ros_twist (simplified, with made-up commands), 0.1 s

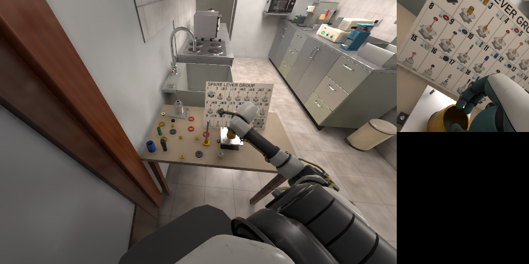R 434 -471 143, 0 -2 -100, 78 -62 1, 22, tips 16 30 122, 23 68 124, 6 68 124, -10 40 65, -21 39 58. Base. Head -29 46. Camera 83 -44 672, 58 -33 -75, -48 -88 2

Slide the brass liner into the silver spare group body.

twist: {linear: {x: 0.000, y: 0.000, z: 0.000}, angular: {x: 0.00, y: 0.00, z: 0.00}}
gripper: {position: 0.038}
thumb: {thumb_x: 0.000, thumb_y: 0.000, thumb_z: 0.000}
index: {index_x: 0.000, index_y: 0.000, index_z: 0.000}
middle: {middle_x: 0.000, middle_y: 0.000, middle_z: 0.000}
ring: {ring_x: 0.000, ring_y: 0.000, ring_z: 0.000}
little: {little_x: 0.000, little_y: 0.000, little_z: 0.000}
cmd_vel: {linear: {x: 0.000, y: 0.000}, angular: {z: 0.00}}
head: {pan: 0.00, tilt: 0.00}
